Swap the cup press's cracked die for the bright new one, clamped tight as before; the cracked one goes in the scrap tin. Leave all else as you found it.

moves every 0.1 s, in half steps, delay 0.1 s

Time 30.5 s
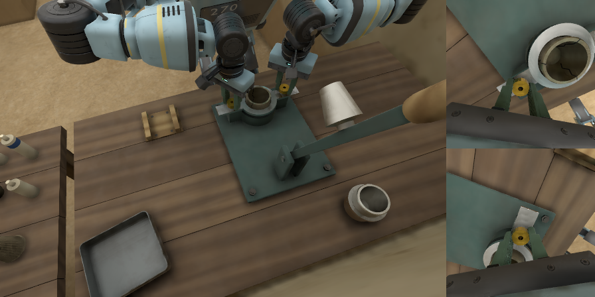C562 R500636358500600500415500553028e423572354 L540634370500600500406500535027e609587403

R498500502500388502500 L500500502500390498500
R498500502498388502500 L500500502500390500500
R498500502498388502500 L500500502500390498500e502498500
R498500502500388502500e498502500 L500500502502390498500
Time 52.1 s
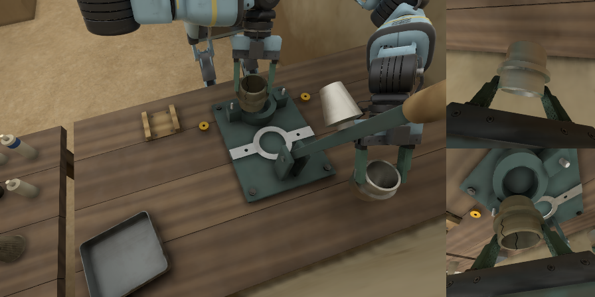C562 R510618352495587451600500490073e440558355 L577618297498565424600500497074e614595407

R432494415e408516506 L453484595500532500500e558502550
R430498414e414518511 L449490596500532500500e550504547
R430496414e420516514 L441490593500534502500e541506542
R430494414498502500500e427516517 L436492590500534502500e530504534
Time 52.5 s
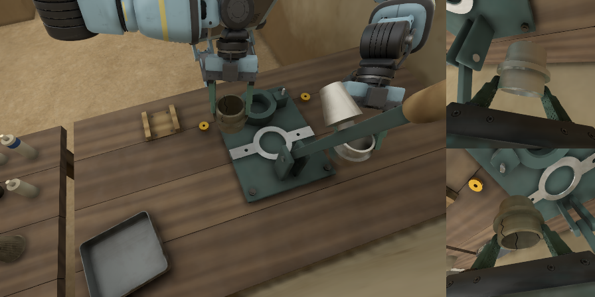C562 R495618333495587451600500491073e421562357 L566615318480565426596500473074e625596417

R432496415e437516518 L429492583498532500500e521502525
R432496415e445516519 L423494581500532500500e512502516
R432496417e451514518 L417496576500532502500e505502507
R432494415e457516517 L416494572500532502500
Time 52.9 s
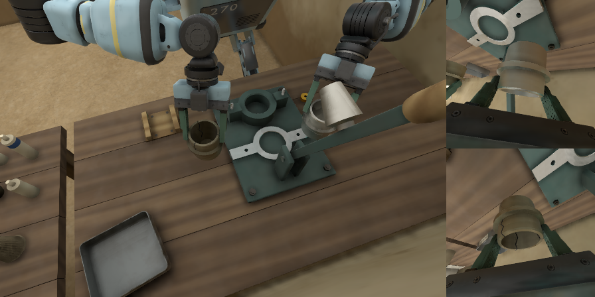C562 R482618316495587451599500490073e410565360 L553615333465565432589500454074e628596420

R432494415e468512514 L416496572500532500500
R432494415e476508511 L416494574500534500500
R432494417 L416494574500534502500
R432496417 L416496572500532502500
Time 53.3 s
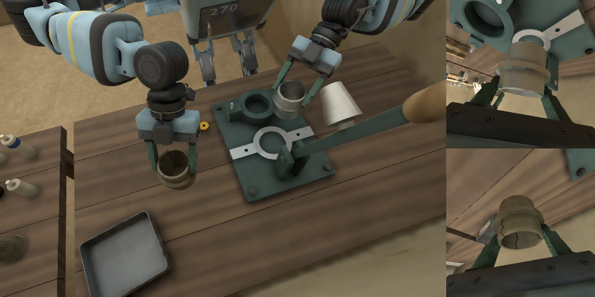C562 R466618297495587451599500490073e403568363 L534614349449565443575500434074e627596419

R434496415 L425508567500528500500
R433494413498500502500 L436520560500524500500
R434494415 L461530537500516502500
R436496417 L486532514e499518504
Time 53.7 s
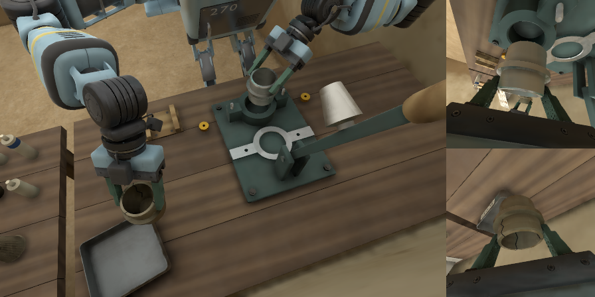C562 R451618278495587451599501490073e402571363 L519617362439565454560500420074e623599415

R438506419 L499520504
R447518429 L502504500
R466530453
R487532478
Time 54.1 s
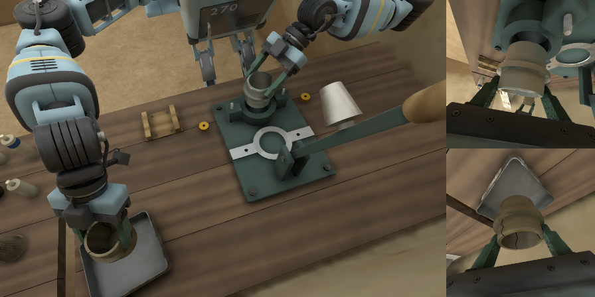C562 R437622261495587451599500490073e408574360 L518622362438564455559500419074e622601415

R501518494
R504502501
hold
hold
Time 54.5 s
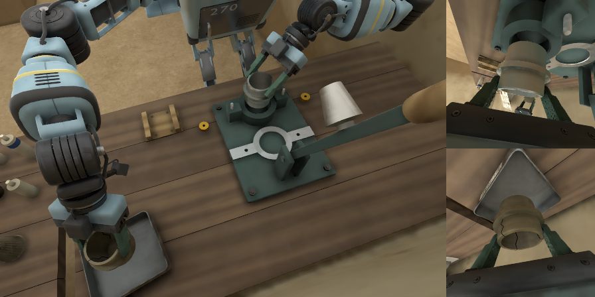C562 R437626260495587450599500490073e410577359 L518621362438564455559500419074e622601415

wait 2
R502494502
L501496504
R502494502
hold
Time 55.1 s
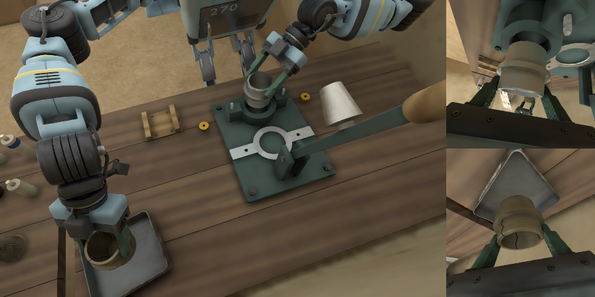C562 R437626260495587451600500490073e410576359 L518621363438564455559500419074e622601416

hold
hold
R500510502 L500516502
R500524502 L500534502
R500536502 L500546500
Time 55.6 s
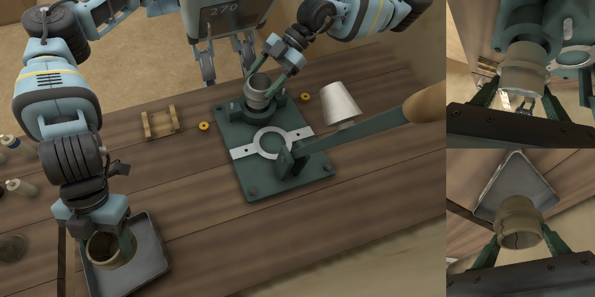C562 R437629260495587450600500490073e410578358 L518625363438564455559500419074e622604416

R500538502 L500548502
R500540502e500510500 L499548506
R500536502 L499530506
R500526502 L499514506
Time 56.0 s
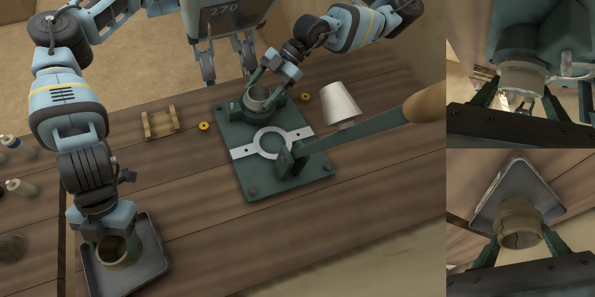C562 R437637260495587450600500490073e410580358 L518634362439564454560500420074e622609418

R500518502 L499506506
R500508502
R502504502500500500528 L498502504502502500528
hold
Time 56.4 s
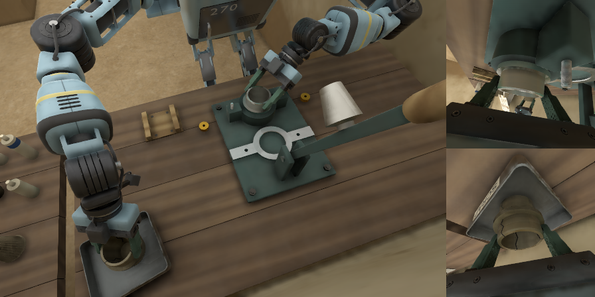C562 R437641260495587450599500490077e410582358 L518636362438564454559499419076e622610418

hold
hold
R498502500 L500500500
hold
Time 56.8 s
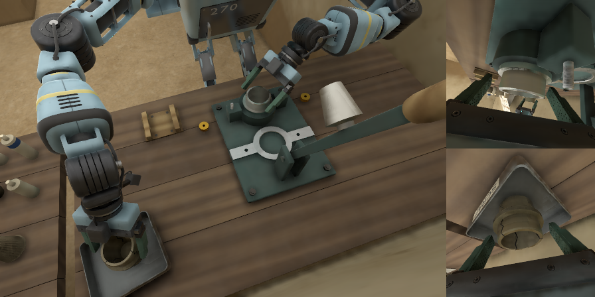C562 R437641260495587450599500490101e410582358 L518636363438564455559500419102e622610418

R500502500
hold
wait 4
R498500500
hold
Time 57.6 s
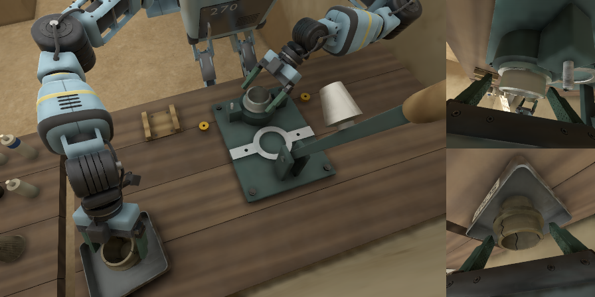C562 R437641260495587450599500490101e410582358 L518636363438564455559500419102e622610418

hold
hold
R501482510 L511488509
R505462525 L526474517
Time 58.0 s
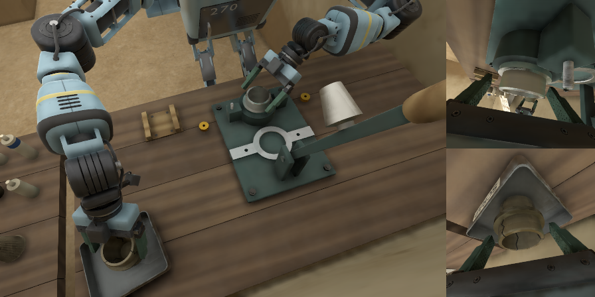C562 R437641260495587451599500490101e410582358 L518636363438564455559500419102e622610418

R514442544502506500500 L544460522502500496500
R528438560506514499460 L558456518507504489460
R550458569512526498460 L568470487518512472460
R569486576519536494460 L572488455528518457460
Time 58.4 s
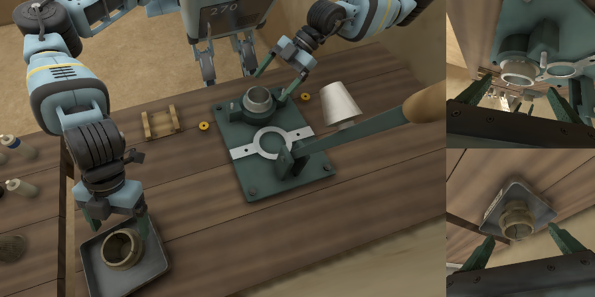C562 R441629271492588453598500482091e405576361 L529627367442570459557500418095e628603423

R579500575519542492464e538480485 L571494439531522450461
R583500577519544492500e544478484 L573494437529522445500
R584496582519544490500 L575496437528522443500
R584496582520544488500 L573502439525520445500e429446440
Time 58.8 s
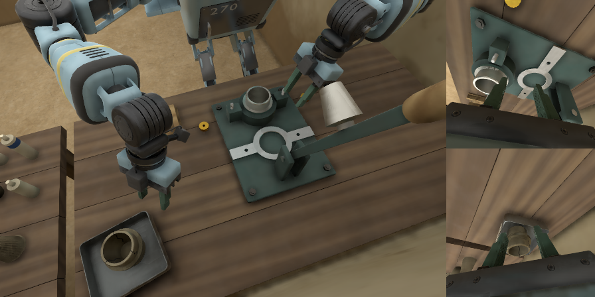C562 R458628287484594469588500453048e411572359 L545626354468594485543500410049e622587413

R585496578518544488500 L562522445518518452500e435460453
R585498578516542486500 L548548460513514463500e448490465
R587496578516542486500 L529552478507506479500e469512478
R586496580514544484500 L511544491501502490500
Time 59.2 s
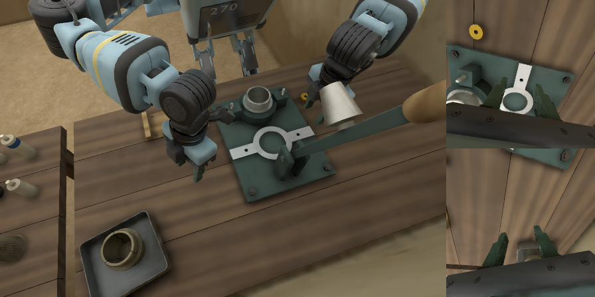C562 R480627307487598488565500424048e422570355 L557633343499600501532501405049e607581402

R585498578512542483500 L502524498
R583500573510542483500
R574524564508538483500
R560548550506530485500 L500502500
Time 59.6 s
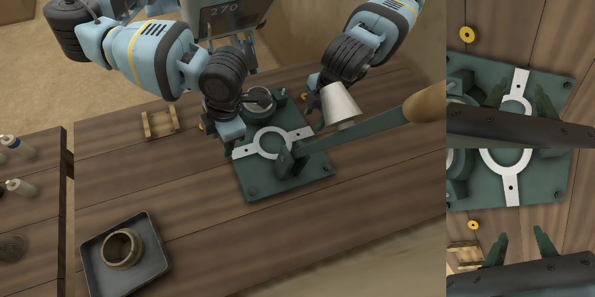C562 R496627321495600497542500409048e427570354 L557636343500600500531500405049e607582401

R535556529505516493500e511520495
R515548510502506496500
R504526501
hold
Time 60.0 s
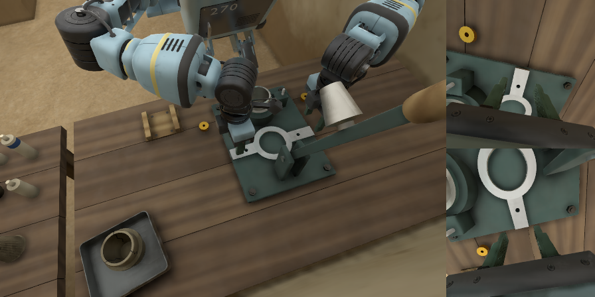C562 R502638327500600500531500405048e430575352 L557636343500600500531500405049e607582401

R498500500
hold
R500504500 L500502500
R500518498 L500518500
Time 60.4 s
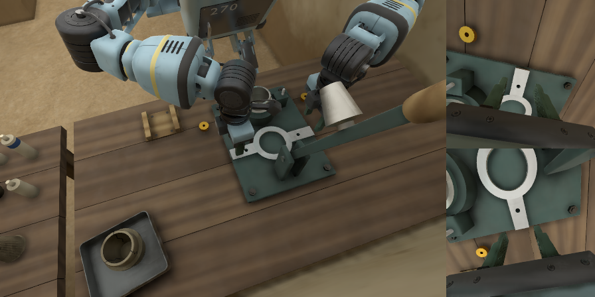C562 R502638327500600500531500405048e430576352 L557636343500600500531500405049e607582401

R500536498 L500538500
R500548500 L500550500
R500552500 L500550500
R500544500 L500542500
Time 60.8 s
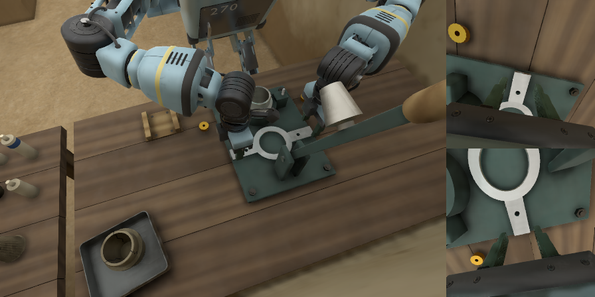C562 R502648326500600500532500405048e430580352 L557646343500600500531500405049e607588401

R500530500 L500530500
R500514498 L500516500
hold
hold
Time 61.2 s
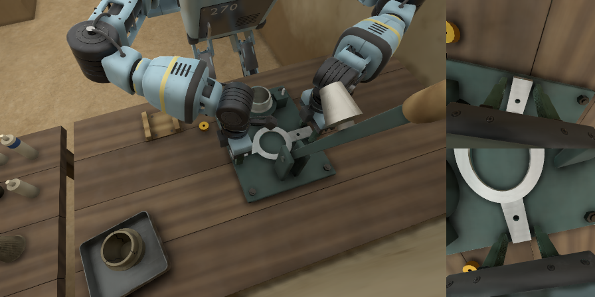C562 R502652326500600500532500405048e430582352 L557650343500600500531500405049e607590401

R500500502500500500460 L500500500500500500460
R500500502500500500460 L500500500500500500460
R500500500500500500460 L500500500500500500460
R500500500500500500490 L500500500500500500490
R500500500500500500490 L500500500500500500490
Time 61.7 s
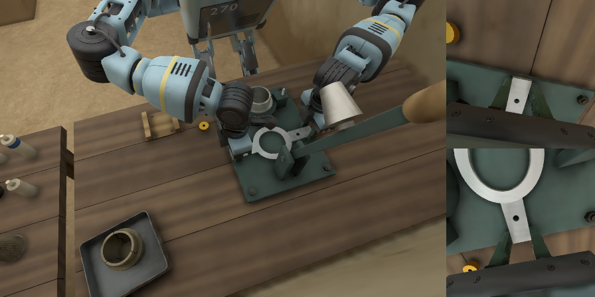C562 R502652326500600500532500405034e430582352 L557650343500600500531500405034e607590401

R500500500500500500490 L500500500500500500490
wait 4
R500482500 L500482500
R500462500 L500462500
R500434500 L500434498e502460500
R498414502 L498414502
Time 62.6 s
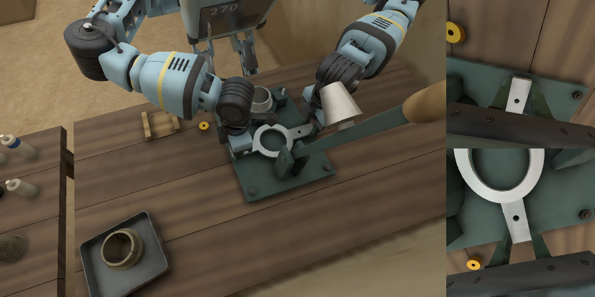C562 R502647326500600500531500405034e430581352 L557645343500600500531500405034e607588401

R496402512e491450507 L497402510e500468500
R492410527e485450510 L491408525e509454509
R482440558 L481440556e524456519
R473474585 L471472585e529478522
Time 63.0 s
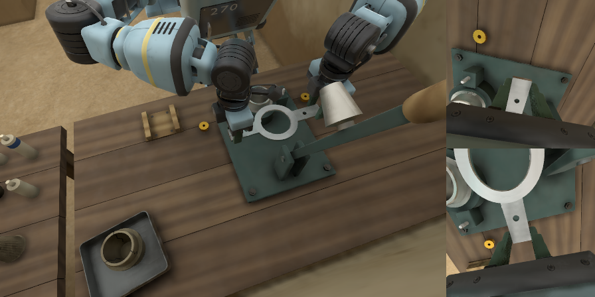C562 R500627333500600500531500405034e425570354 L555625349500600500531500405034e609576403

R467492597 L467490599e531496522
R469500595 L467500597e522496517
R473516581 L473514581
R480524558 L480522558
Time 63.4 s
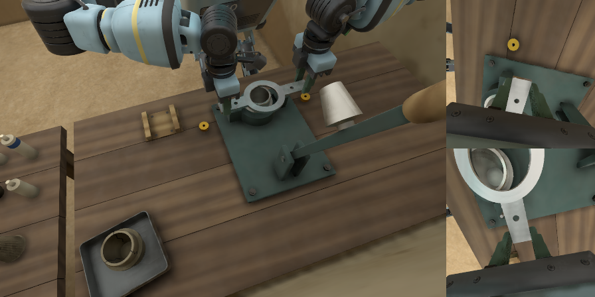C562 R494627352501600499531499405034e416568357 L549625369501600499531499405034e615576407

R490532531 L488532533
R497528508 L497528510
R500524500 L500524502
R500520500 L500520500
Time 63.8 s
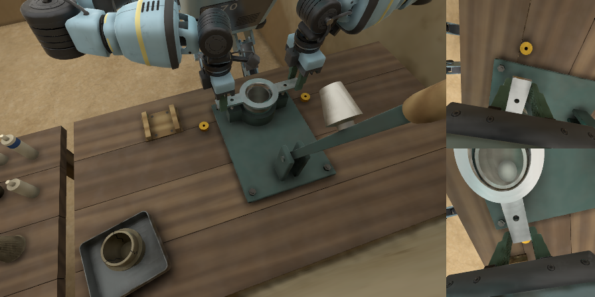C562 R492633356500600500531500405034e415571357 L547631373501600500532500405034e616579407

R500512500
L500502502
hold
hold
R500508500 L500506500
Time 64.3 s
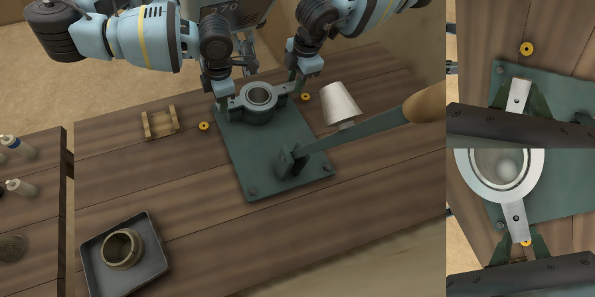C562 R492635356501600500532500405034e415573357 L547633373501600500532500405034e616580407

R500516500 L500516500
R500520500 L498520500
R500518500 L498516502
R500512500 L498510502
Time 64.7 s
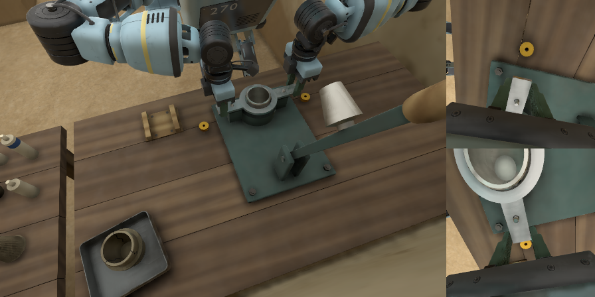C562 R492639356500600500531500405034e415574357 L547637373501600500532500405034e616582407

R500506500500500502515 L498506500500502502515
hold
L500502500
hold
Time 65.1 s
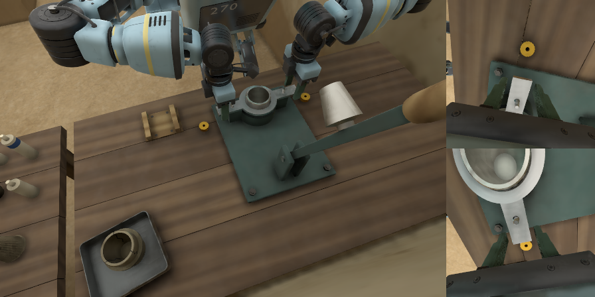C562 R492640356500600500532500405049e416575356 L547638373500600500531500405049e616583407

hold
hold
R484498496 L516500504
R467498490 L531498510
R452496484 L546496516e538494533
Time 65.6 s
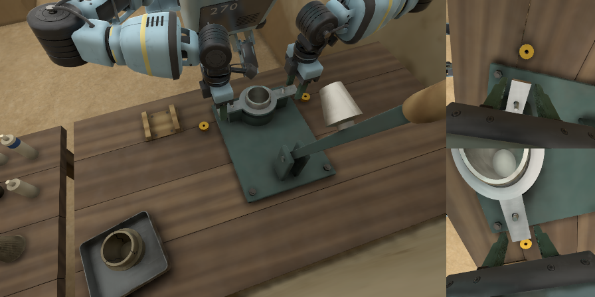C562 R490640356500600500532500405049e415575357 L549638374500600500531500405049e617583408

R444496481e444498525 L556496519e541490540
R450496483 L550496517
R465498489 L535496513
R483500494 L517498506
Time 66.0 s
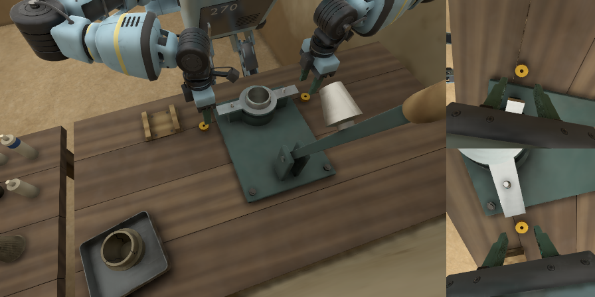C562 R479639352500600500532500405049e404575362 L560637377500600500531500405049e625582416

R494500497 L506500501
hold
L500500500
R500502500 L500504500
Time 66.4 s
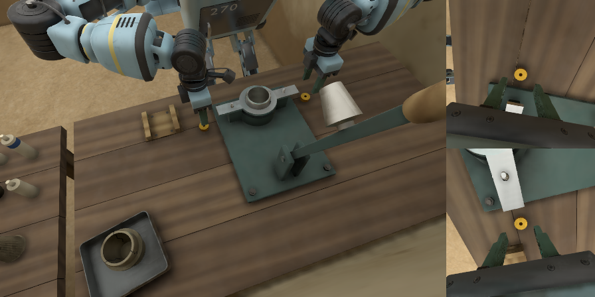C562 R478639352500600500532500405049e402576363 L561637378500600500531500405049e627582418

R500520500 L500520500
R498542500 L500540500
R498554498 L500554500
R498558498 L500560502
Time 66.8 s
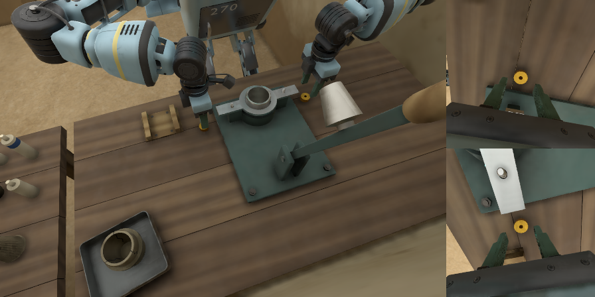C562 R478647351500600500532500405049e402579362 L561644378500600500531500405049e627587418

R500548500 L500548502
R500532502e502510498 L500532500
R500516502e502500498 L500516500
R500506500 Le498498498
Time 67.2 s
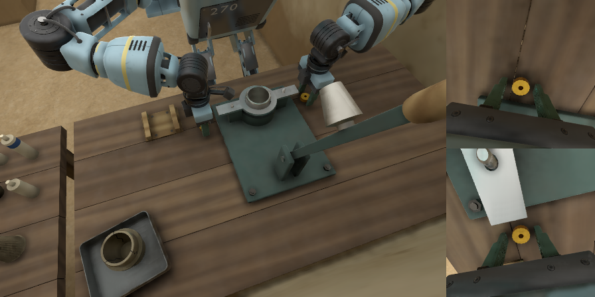C562 R477654352500600500532500405049e403582362 L561652378500600500531500405049e627591418

hold
R500498500500500500460 L500498500500500500460
R500500500500500500460 L500500500500500500460
R500500500500500500460 L500500500500500500460
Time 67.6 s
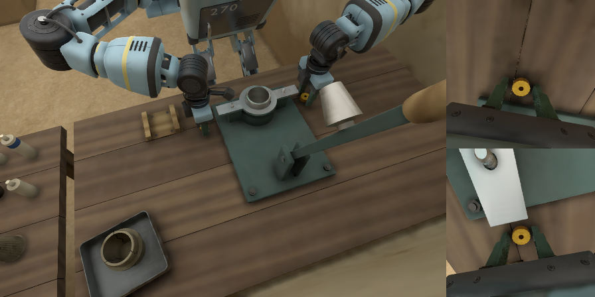C562 R478654352500600500532500405027e403582362 L561652378500600500531500405030e627590418

R500500500 L500500500500500500470
hold
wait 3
R500486500500482500500 L500486500500478500500
R500472500500460500500 L500470500500454500500
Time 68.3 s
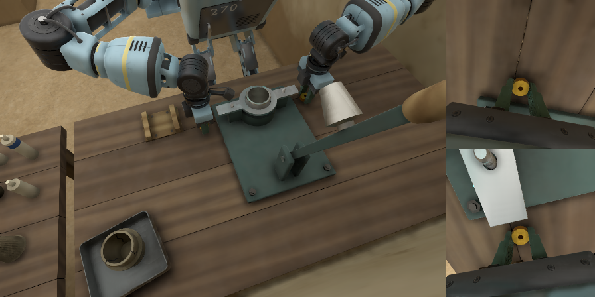C562 R478654352500600500532500405027e403582362 L561652378500600500531500405027e627590418

R500456500498438500500 L500454500500430500500
R500444500498420500500 L500444498500414498500e502472500
R500438500500412502500 L500440498502406498500e498466498
R500438500500410502500 L500440500502406500500e500468500
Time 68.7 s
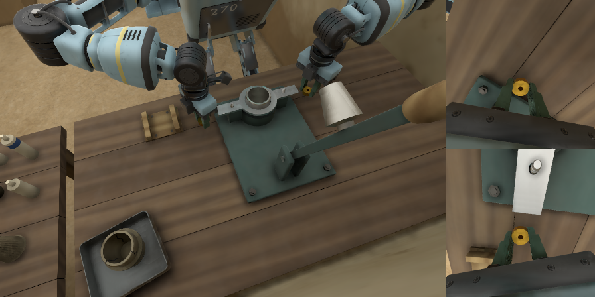C562 R478646352500600500569499428027e402578363 L561643378500600500572500431027e627586418

R500440500500410502500 L500442500500406500500e498468500
R502440502500408502500 L498442500500404498500e498464500
R512450504500408500500 L489450494500404498500e493470493
R525464507500410500500 L479462491500406500500e486476486
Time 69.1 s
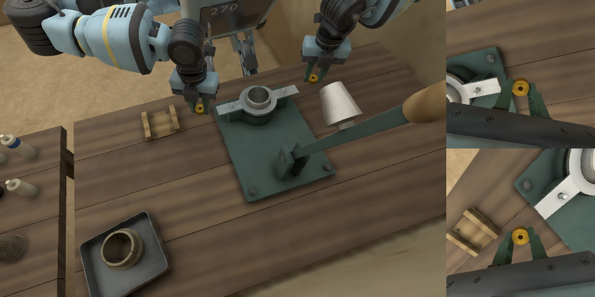C562 R478632352500600500599500488027e402573363 L561630378500600500600500496027e627579418

R541478511500410502500 L465478487500406500500e475476477
R552488517498408502500 L454490484500404500500
R558498518498410500500e553494477 L448498481500406500500
R560502520500410500500e557496477 L444500481500404500500
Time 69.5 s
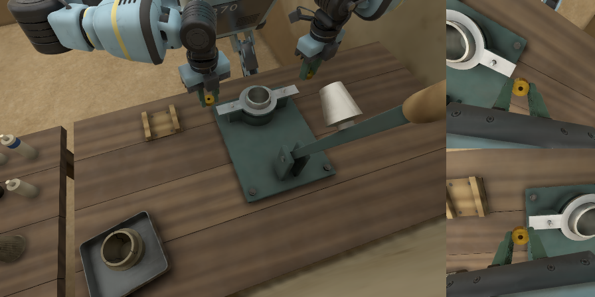C562 R487626355500600500579500561027e412570358 L553625375500600500572500569027e619573411

R558504520500414500500e557500479 L444500481500406500500
R552506517500422500500 L448504483500414500500
R533514510498452500500 L465514487500442500500
R513522506500478500500 L483522494500470500500
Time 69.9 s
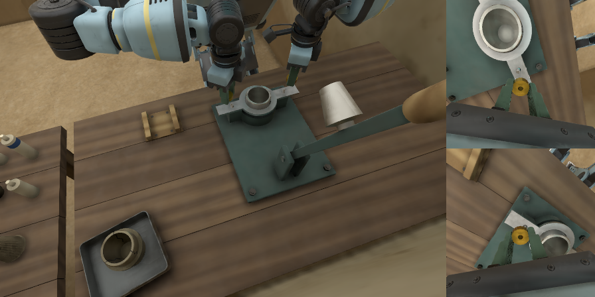C562 R498627358500600500535500594027e421571355 L542625371500600500521500598027e611572405

R502522500500494500500 L496522499
R500516500 L500518502498498500500
R500514500 L500516500
R500512500 L500514500500500500500
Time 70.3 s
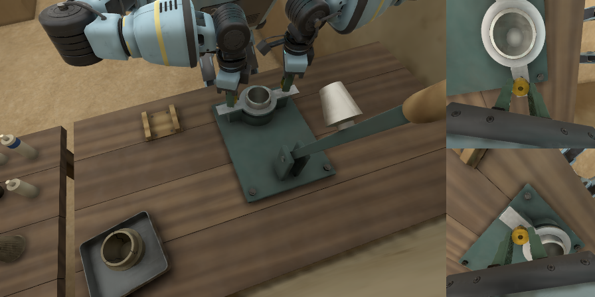C562 R500632359500600500526500597027e423574354 L540630370500600500507500600027e609574404

R500508500 L500508500
hold
hold
R500504500 L500504500
